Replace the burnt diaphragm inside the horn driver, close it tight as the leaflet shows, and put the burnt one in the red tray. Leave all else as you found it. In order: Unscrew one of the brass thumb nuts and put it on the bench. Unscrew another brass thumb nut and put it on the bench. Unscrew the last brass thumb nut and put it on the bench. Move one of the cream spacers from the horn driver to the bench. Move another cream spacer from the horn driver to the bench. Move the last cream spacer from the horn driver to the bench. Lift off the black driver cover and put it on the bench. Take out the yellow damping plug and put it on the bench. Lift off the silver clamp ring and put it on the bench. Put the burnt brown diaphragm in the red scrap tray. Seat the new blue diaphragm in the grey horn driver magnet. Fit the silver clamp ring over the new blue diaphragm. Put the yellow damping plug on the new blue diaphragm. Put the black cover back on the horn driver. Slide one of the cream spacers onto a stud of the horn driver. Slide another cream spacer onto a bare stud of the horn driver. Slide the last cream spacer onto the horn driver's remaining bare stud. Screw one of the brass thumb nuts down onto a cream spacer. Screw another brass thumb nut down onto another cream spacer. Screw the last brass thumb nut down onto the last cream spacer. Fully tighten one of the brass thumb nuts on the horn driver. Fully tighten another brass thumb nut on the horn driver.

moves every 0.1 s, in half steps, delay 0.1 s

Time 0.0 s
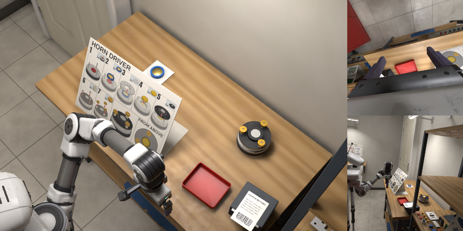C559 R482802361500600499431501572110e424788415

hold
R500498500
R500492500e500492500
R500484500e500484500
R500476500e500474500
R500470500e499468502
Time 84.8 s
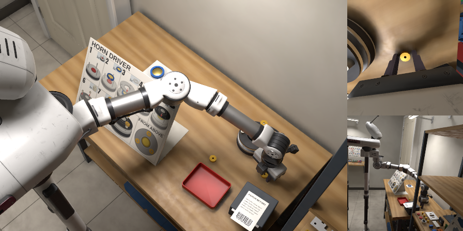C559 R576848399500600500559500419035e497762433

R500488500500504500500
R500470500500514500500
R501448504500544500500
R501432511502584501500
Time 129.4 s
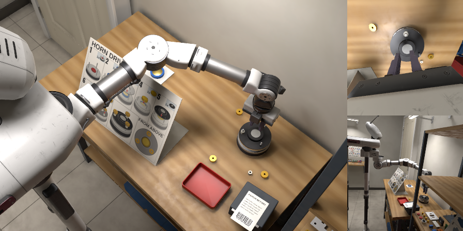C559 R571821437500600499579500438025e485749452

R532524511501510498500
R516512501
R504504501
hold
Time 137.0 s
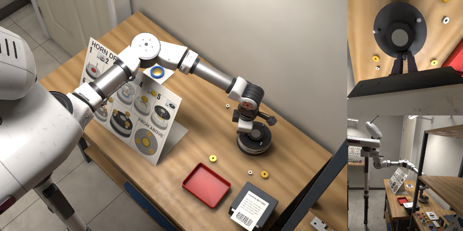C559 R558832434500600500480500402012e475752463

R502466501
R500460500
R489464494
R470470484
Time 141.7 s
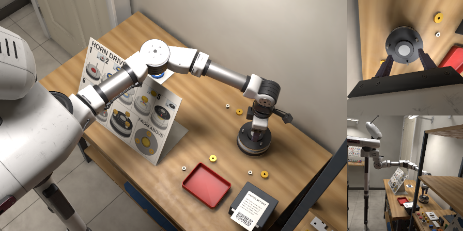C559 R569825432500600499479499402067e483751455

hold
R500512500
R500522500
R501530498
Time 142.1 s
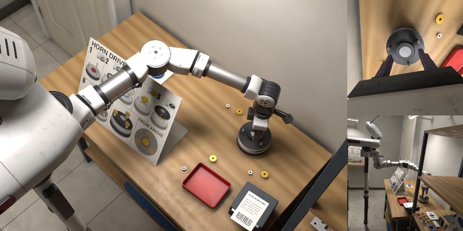C559 R569827431500600500479500402067e483752455

R502528501
R502524501
R500518500
R500510500
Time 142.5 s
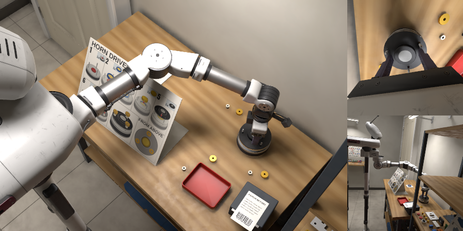C559 R569832431500600500479500402067e484754454

hold
hold
R500500500500500500480
hold
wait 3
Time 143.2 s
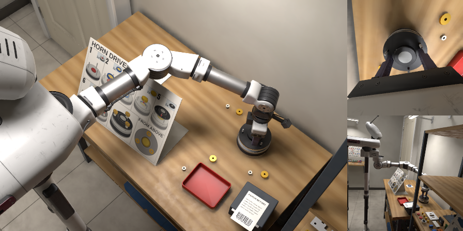C559 R569833431500600500479500402067e484755454

hold
R500498500
R500486500500500500491
R500472500
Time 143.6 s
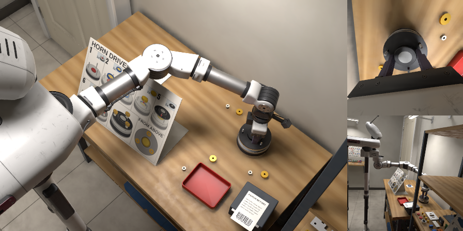C559 R569832431500600500479500402055e484755454

R500462500
R499460497
R493454489
R484448478500498500500
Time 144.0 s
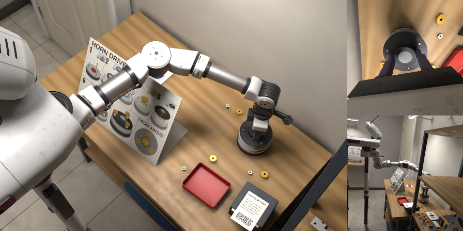C559 R569825431500600500479500402055e483750455

R468436464500492500500
R451424457500488500500
R430422462500484500500
R418432473499480502500
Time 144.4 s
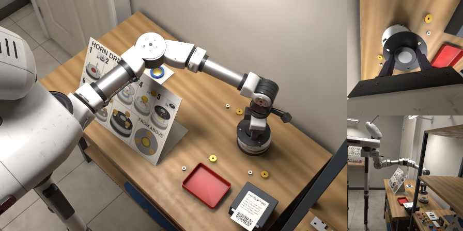C559 R562811424501600500485501401055e477740459

R410462500499478502500
R410496523499476502500
R422536546497474501500
R439566558497472501500
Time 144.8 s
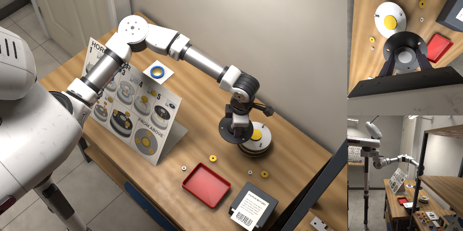C559 R546805424501600501498501400055e467733465

R462588563499472502500
R480596561500474500500
R494602557500478500500
R501602555500480500500
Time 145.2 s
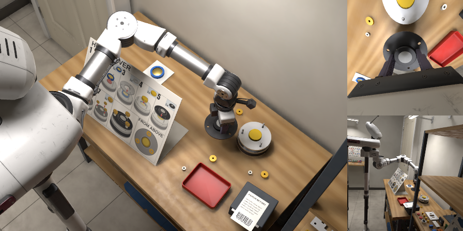C559 R537823437500600500519500402055e458742473

R509600549502484501500
R515594545503488499500
R513574530501492498500
R508550520
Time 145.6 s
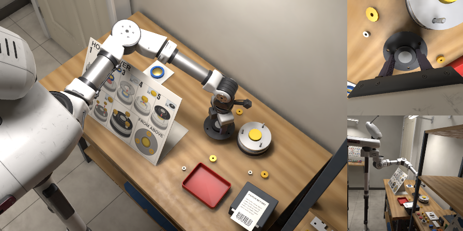C559 R539843447499600500530500404055e460753474

R504524508
hold
hold
R500502500500500500512
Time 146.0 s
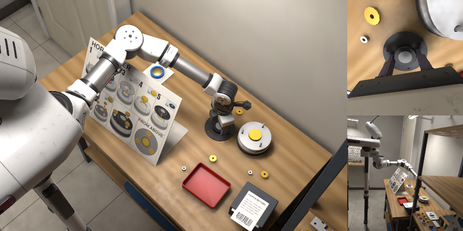C559 R540847448500600500531500405055e461755474

hold
hold
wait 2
R500502500
R500492500
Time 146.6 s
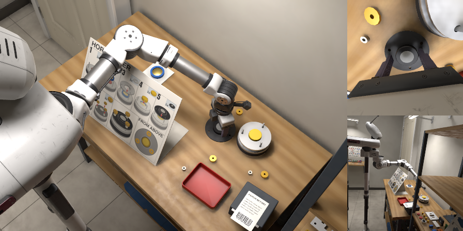C559 R540847448500600500531499405067e460755474

R500474500
R505446497503504499491
R513418494503510499500
R528406484500520500500
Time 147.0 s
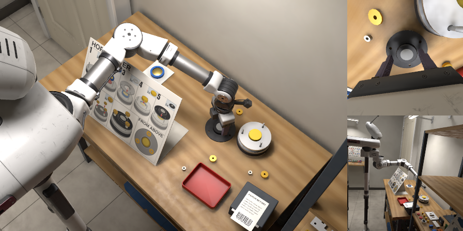C559 R540843448500600500530500405067e460752474

R547408473499530502500
R566424460499536502500
R581442453500540500500
R588468449500540500500
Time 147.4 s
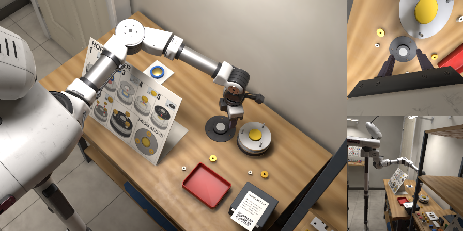C559 R551823442500600500508500400058e469745467

R591492448500538500500
R576514453500532500500
R552526471500524500500
R525526487501514498500
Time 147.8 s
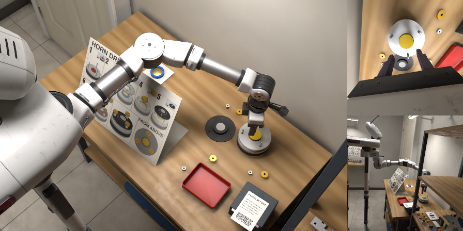C559 R567822432500600500483500401058e482750455

R509516497
hold
hold
hold
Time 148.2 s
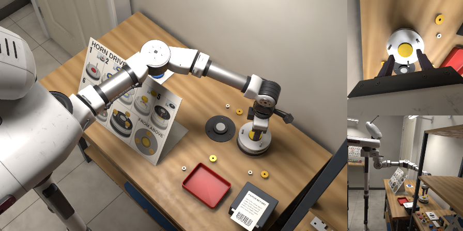C559 R569825431501600500479500402058e483751455

R500512500
R498524499
R498534499
R500534500
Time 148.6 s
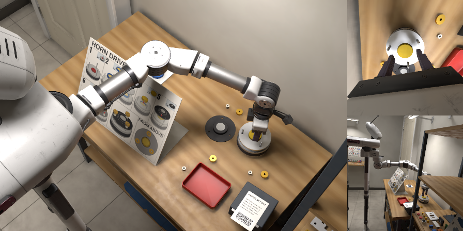C559 R569828431500600500479500402058e483753455

R502528501
R500520500502500501481
R500510500
R500504500500500500500
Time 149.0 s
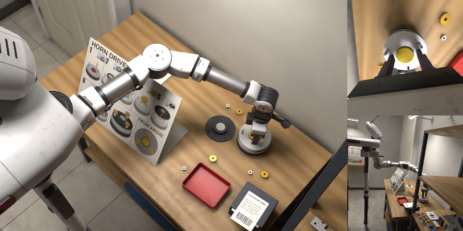C559 R569833431500600501479501402058e484755454

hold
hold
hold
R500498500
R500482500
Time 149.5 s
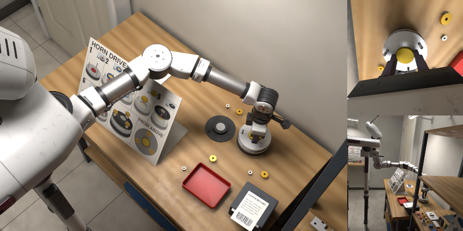C559 R569834431500600500479500402044e484755454

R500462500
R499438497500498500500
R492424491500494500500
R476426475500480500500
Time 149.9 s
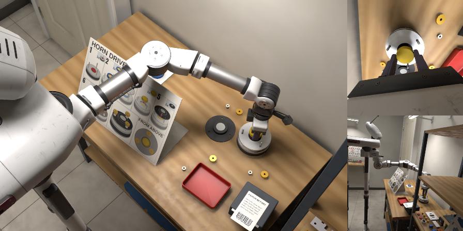C559 R569823431501600500481500402045e483749455

R455444456500460500500
R440476440500440500500
R432506431498426499500
R433540434497414501500
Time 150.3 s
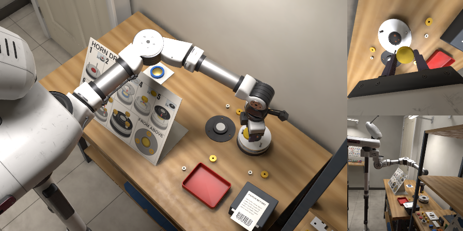C559 R560816422501600501511501401045e479742457

R440562440497408501500
R452582453500408500500
R464592463500414500500
R476596475500428500500
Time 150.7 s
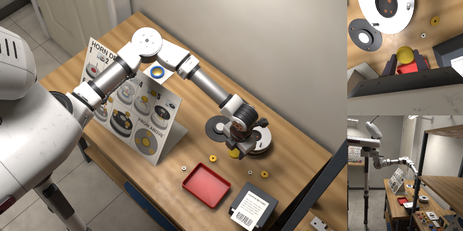C559 R548831410500600501572501431044e478743458

R486592485498444499500
R494572494501464498500
R499548497501482498500
R500522500
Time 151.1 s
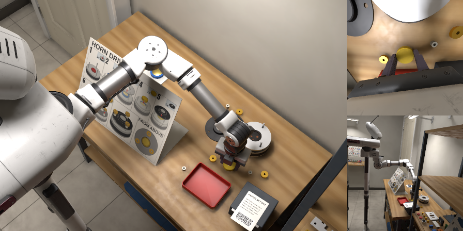C559 R546846408500600501589500454044e481750457

R500508500
hold
hold
R500500500
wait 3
R500500500500500500514
hold
hold
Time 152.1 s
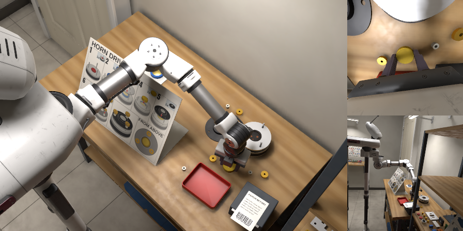C559 R546847408500600500589500455044e481750457

hold
hold
hold
R500494500
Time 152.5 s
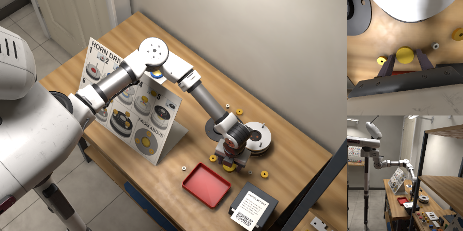C559 R546847408500600500589500454058e481750457

R499476502
R504450506500506500487
R510420516500518500500
R519404532500530500500
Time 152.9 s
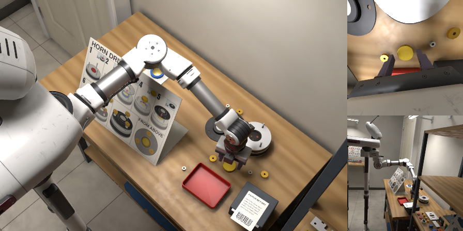C559 R546840408500600500588500452058e480747458

R533406555500542500500
R544424571499552502500
R554446587499558502500
R556468592499560502500
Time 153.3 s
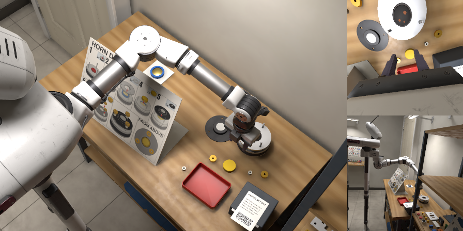C559 R555822422500600500565500424045e476741460

R559490597500558500500
R552510586500550500500
R536528562502536501500
R522532535503524499500
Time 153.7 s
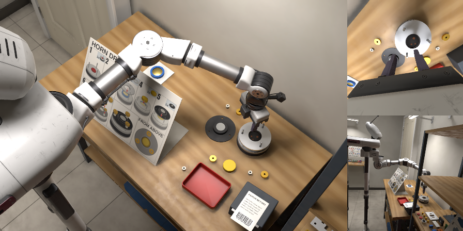C559 R565823439499600499536500407045e478747459

R510520514
hold
hold
R500516500
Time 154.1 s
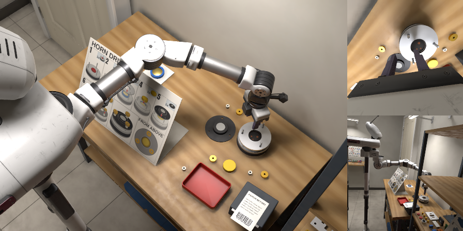C559 R566825441500600500531500405045e479749459

R500532500
R501542498
R502538501
R500532500
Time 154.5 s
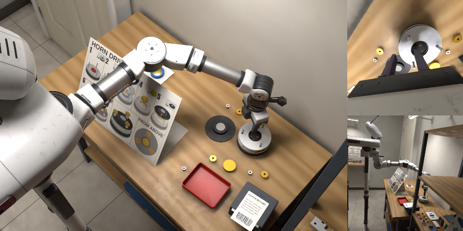C559 R566832441500600500531500405045e480753458

R500524500
R500514500
hold
hold
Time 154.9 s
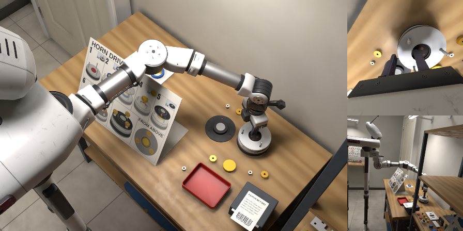C559 R566835441500600500531500405045e480755458

R500500500500500500480
hold
hold
hold
hold
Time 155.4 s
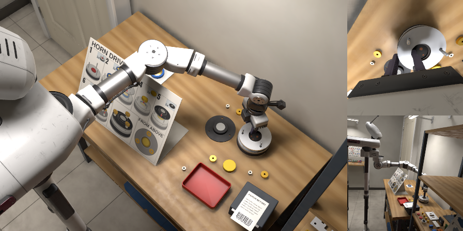C559 R566835441500600500531500405035e480755458

hold
R500498500
R500488500
R500474500
R500464500
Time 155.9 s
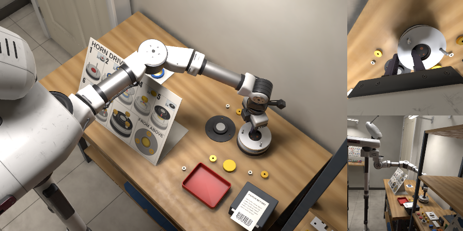C559 R566834441500600501531501405035e480754458

R498460499
R500458500
R497458503
R482462522
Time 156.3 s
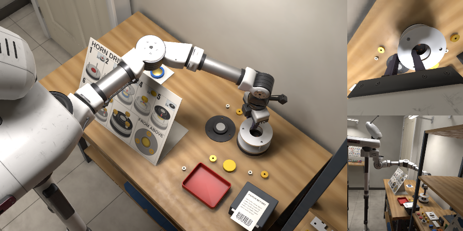C559 R566826441500600501531500405035e479750459

R465468543
R445480564
R435492578497500501500
R428508584
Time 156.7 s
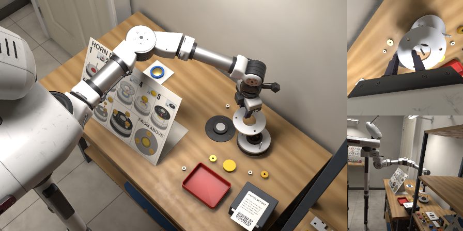C559 R556821453500600501531500405035e469745467

R430516585
R431524583
R432528581
R432534581
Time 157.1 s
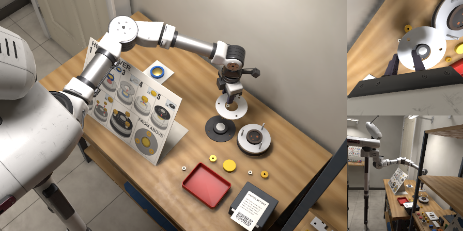C559 R542825470500600500531500405035e455746476

R432540579
R435550576
R442560569
R451570560
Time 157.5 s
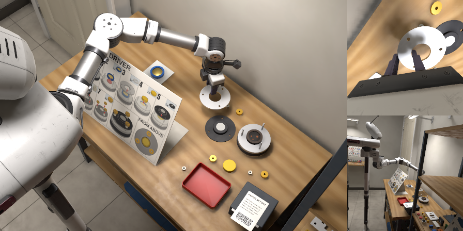C559 R529835485500600500531500405035e443750482

R462576546
R479564527
R491546510
R499522502
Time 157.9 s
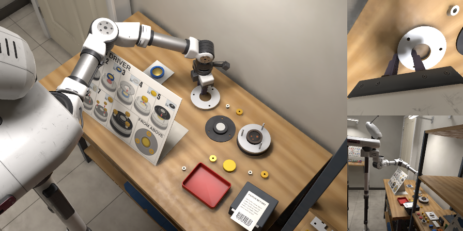C559 R524848491500600500531500405035e440757483

hold
hold
R500504500500500500511
hold
hold
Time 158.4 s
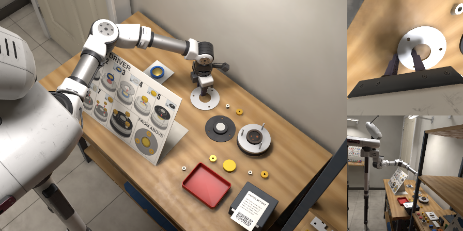C559 R524849492500600500531500405036e440758483

hold
R501500496
R501484496502500501500
R504464493502498501524
